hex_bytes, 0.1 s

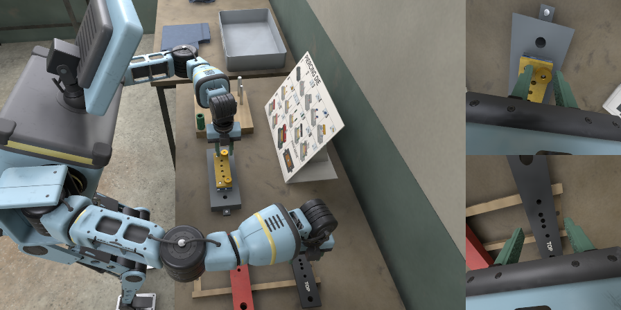R 188 869 394, 0 100 0, 99 0 11, 66. L -39 857 780, 0 100 0, 99 0 11, 34. Base. Camera 1757, -1 75 67, 100 1 0

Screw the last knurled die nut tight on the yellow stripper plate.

80080080080080080066B800800800802804AB8D84800800800
